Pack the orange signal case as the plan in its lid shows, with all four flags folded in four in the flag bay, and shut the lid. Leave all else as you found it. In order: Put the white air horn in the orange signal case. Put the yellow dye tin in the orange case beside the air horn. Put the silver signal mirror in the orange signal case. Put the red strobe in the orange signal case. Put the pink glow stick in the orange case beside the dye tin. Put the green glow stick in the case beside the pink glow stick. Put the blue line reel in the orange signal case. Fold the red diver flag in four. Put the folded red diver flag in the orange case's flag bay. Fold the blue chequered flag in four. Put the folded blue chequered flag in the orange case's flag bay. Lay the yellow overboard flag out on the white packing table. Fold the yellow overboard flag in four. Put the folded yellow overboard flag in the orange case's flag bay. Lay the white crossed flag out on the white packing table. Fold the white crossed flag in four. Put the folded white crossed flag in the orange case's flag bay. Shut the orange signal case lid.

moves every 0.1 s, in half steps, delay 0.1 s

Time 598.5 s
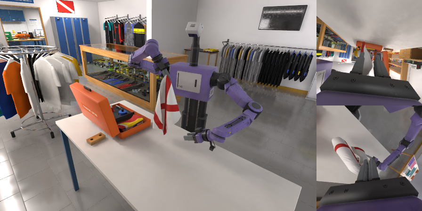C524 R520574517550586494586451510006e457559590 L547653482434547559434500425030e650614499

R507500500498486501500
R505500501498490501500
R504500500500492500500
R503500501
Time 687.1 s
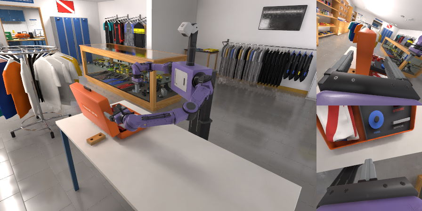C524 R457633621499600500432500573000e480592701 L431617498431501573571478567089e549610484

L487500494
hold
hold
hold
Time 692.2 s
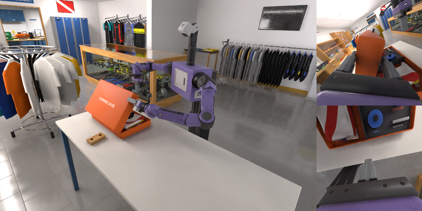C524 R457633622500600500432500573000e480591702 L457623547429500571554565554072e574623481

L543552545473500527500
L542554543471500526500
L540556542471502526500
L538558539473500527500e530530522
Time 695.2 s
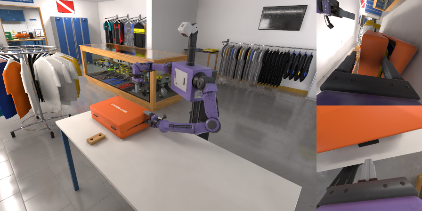C524 R457633622500600500432500574000e480592702 L477662564430500571505600505073e592641496

L522500481e515484485
L525500478499500502504e517478481
L529498474e519472476
L534500469500500500504e525468474
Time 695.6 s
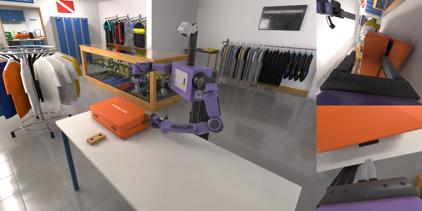C524 R457633622499600500432500573000e480592702 L480662561430500571504600505077e594639494

L539500462e530464472
L542500460500500500503e531460470
L542500460e530458472
L539500462e525460474
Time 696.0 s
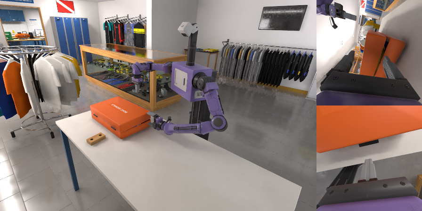C524 R457633622500600500432500573000e480592702 L486662555430500571505600504083e598634490

L531500470e518466479
L521500478e512474483
L512500488
hold
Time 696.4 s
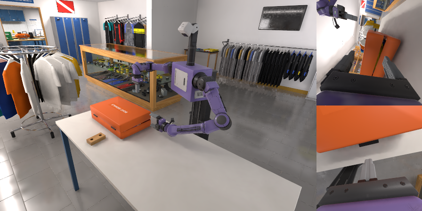C524 R457633622499600500432500573000e480592702 L491662550430500571504600504083e602628486

hold
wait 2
R497504497
R492510492
R486522487500498500500
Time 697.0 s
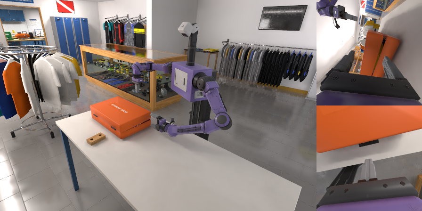C524 R457633622499600500432500573000e480592702 L491662550430500571504600504083e602627485

R478532479
R473544473
R466552468500496500500
R463556466e482538461
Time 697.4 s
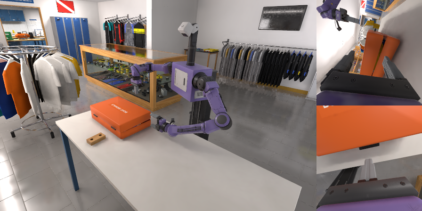C524 R455637619500600500432500573000e479594699 L491662550430500571504600504083e602627485

R463558464498496499500e484538462
R464554467e487536466
R469554471e489532466
R474548475499498502500
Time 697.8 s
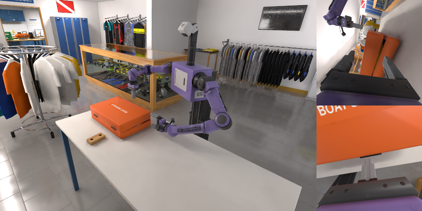C524 R449646614500600500430500572000e476599693 L491662550430500571504600504083e602627486

R478544479
R485538485
R490532489
R494526493
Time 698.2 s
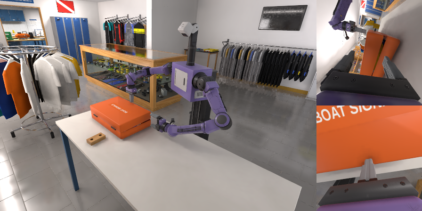C524 R445653611500600500430500571000e474603689 L491662550430500571504600505083e602627485

R497520497
R498518499
R500518500
R498520499
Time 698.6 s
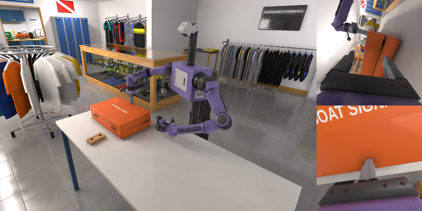C524 R444656610500600500430500571000e474604688 L491662550430500571504600504083e602627486

R498520499
hold
R496512498
hold
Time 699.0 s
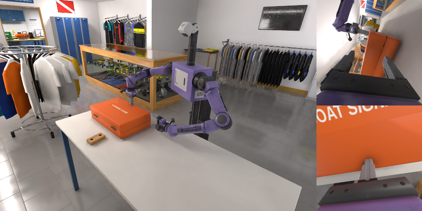C524 R445658610500600500430500571000e474605688 L491661550430500571504600504083e602627486

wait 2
R497502497
R497498497
R497486497
R498474499500500500510
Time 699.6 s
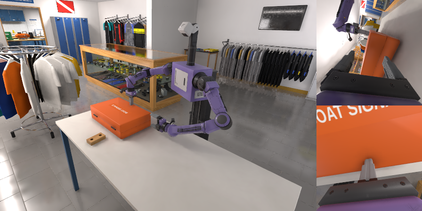C524 R444659610500600500430500571000e474605688 L491662550430500571504600504083e602627486

R501460503500500500508e498488504
R506450507500500500522
R510444511
R514440517500500500540
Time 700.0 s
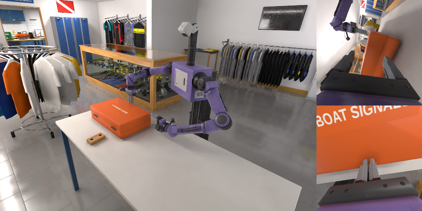C524 R445653610500600500430500571022e474603689 L491662550430500571504600505083e602627485

R519436522
R522434525500500500523
R525432527
R525432528500500500517e510470526
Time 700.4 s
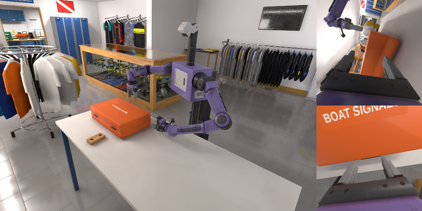C524 R447643613500600500429500571071e475598692 L491662550430500571504600505083e602627486

R523436528
R520444524501500498506
R516458518
R511470514
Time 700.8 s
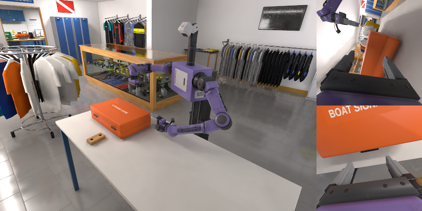C524 R451633617500600500430500571094e476594696 L491662550430500571504600505083e602627486

R508482508
hold
hold
hold
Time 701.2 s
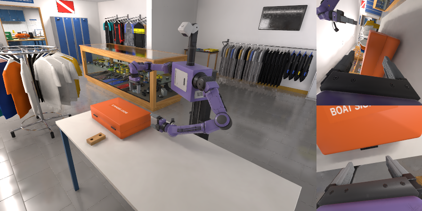C524 R452630619500600500429500571094e477591697 L491662550430500571504600505083e602627485

hold
L503496497499500497503
L510490493495500496500
L517480486491500491500e506446468
L526470481486500487503e507420455
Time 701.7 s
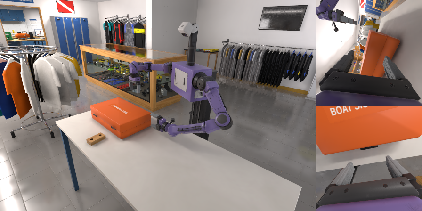C524 R452630619500600500429500571094e477591697 L492661549430502571506600503086e602626485

L536462474483500484500e508392447
L542456469480500480500e514372449
L547450464479500478500e517358457
L548448462479500478504
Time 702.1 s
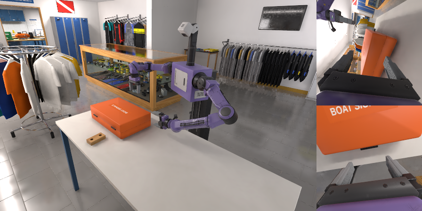C524 R452630619500600500429500571094e477591697 L497655545430514570514599494089e603612478

R500500500 L544452465479500478500
L540458470482500481500
L530468476487500485500
L523476484490500489500
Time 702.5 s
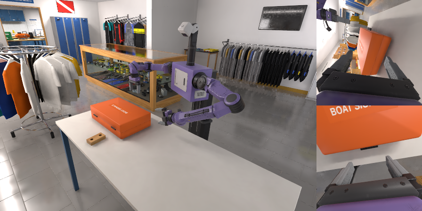C524 R452630619500600500429500571094e477591697 L503648540433530568525595484093e607591474

L513486490
hold
hold
hold
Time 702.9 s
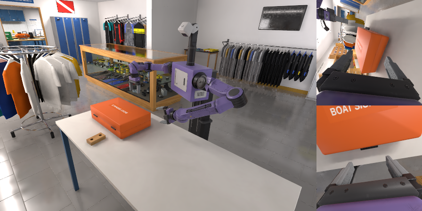C524 R452630619500600500429500571094e477591697 L506645538434535566529594480093e609584474

hold
hold
L500500500
hold
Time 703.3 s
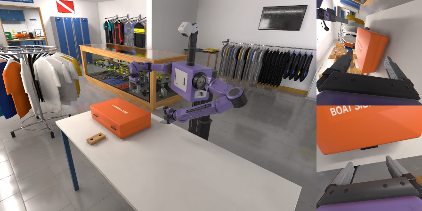C524 R452630618500600500429500571094e477591697 L506645538434534567529594480093e609584474

hold
hold
hold
